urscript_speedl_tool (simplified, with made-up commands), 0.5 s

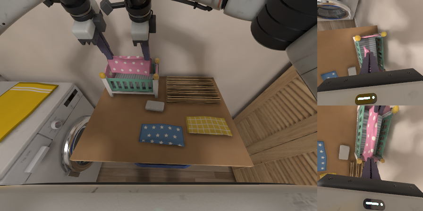R -51 233 456, 1 93 38, 3 -38 93, 2. L -216 231 461, 1 93 38, 3 -38 92, 3. Base. Head 0 52. Camera 466, 0 79 62, 100 0 0

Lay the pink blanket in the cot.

right: speedl(in_tool([-0.009, 0.091, 0.054, -0.16, 0.01, 0.00]), a=5)
right: rq_move(255)
left: speedl(in_tool([-0.010, 0.090, 0.055, -0.15, 0.00, 0.00]), a=5)
left: rq_move(255)
set_base([0.000, 0.000, 0.000])
set_head([0.00, 0.00])
